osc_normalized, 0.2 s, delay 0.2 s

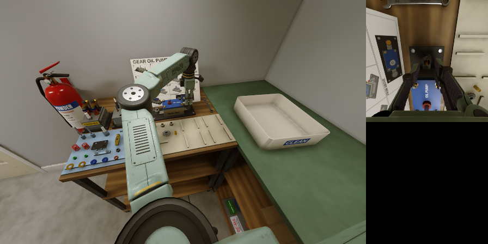R 828 -226 84, 0 0 -100, -100 7 0, 34. Camera 235 -23 511, 68 -20 -70, -28 -96 0

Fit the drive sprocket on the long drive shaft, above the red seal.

[-0.185, 0.195, 0.063, 0.000, 0.000, 0.000, 0.43]
